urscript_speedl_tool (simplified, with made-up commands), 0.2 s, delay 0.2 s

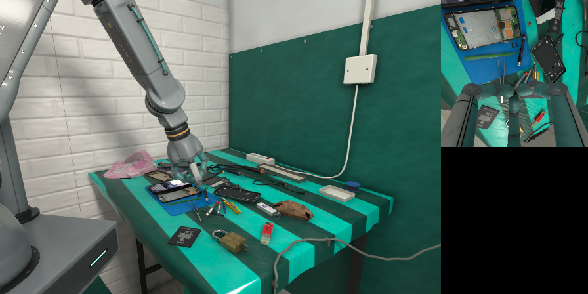R -69 243 612, 25 94 24, 96 -21 -17, 9, tips 0 -11 132, 12 6 133, -12 6 133. Camera 1077, 0 22 97, 100 1 0

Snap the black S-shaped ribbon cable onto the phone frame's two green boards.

speedl(in_tool([0.053, -0.093, 0.014, 0.17, -0.07, -0.65]), a=5)
rq_move(255)
set_thumb([0.000, 0.000, 0.000])
set_index([0.000, 0.000, 0.000])
set_middle([0.000, 0.000, 0.000])
